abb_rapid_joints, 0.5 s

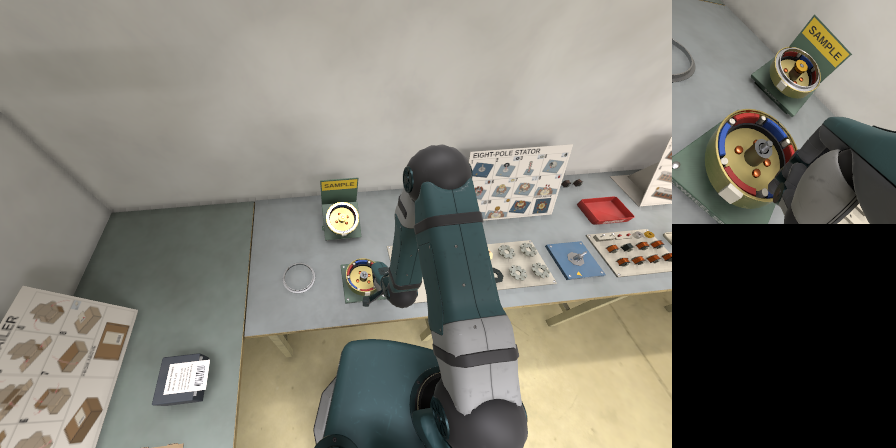R joints -21 57 138 -52 0, 394 145 892, 0 0 -100, 93 36 0, 0, tips 21 44 80, 17 47 124, 6 43 75. Torso joints 817. Base. Head 14 55. Camera 10 190 1758, 56 14 -82, 24 -97 0
MoveAbsJ [-21.1,57.3,137.6,-51.9,0.0], vmax, fine, tool0;
g_MoveTo 0.0;
Set_thumb [21.0,44.2,80.4];
Set_index [17.3,47.3,124.4];
Set_middle [6.1,43.2,74.7];
Set_torso [817.3];
Set_base [0.0,0.0,0.0];
Set_head [14.0,55.0];

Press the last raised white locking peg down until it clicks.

MoveAbsJ [-21.2,60.9,135.8,-53.7,0.0], vmax, fine, tool0;
Set_thumb [21.0,44.0,80.7];
Set_index [17.0,48.3,124.6];
Set_middle [6.4,43.5,75.5];
